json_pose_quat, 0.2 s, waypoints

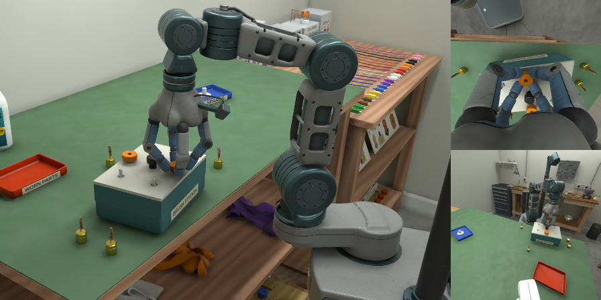R 456 179 1166, 1 0 -100, 87 49 1, 23, tips 0 -20 156, 20 0 157, 0 21 157, -21 0 157. Base. Camera 151 1064 1653, 21 -87 -44, -97 -26 5
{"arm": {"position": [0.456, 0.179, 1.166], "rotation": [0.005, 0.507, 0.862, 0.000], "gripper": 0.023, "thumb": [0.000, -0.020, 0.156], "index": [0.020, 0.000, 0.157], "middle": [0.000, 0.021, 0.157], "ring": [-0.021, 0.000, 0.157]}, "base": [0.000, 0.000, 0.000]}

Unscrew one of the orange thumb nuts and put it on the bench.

{"arm": {"position": [0.457, 0.180, 1.166], "rotation": [0.002, 0.284, 0.959, -0.002], "gripper": 0.008, "thumb": [0.000, -0.008, 0.150], "index": [-0.001, 0.000, 0.146], "middle": [0.000, 0.001, 0.146], "ring": [-0.001, 0.000, 0.146]}}
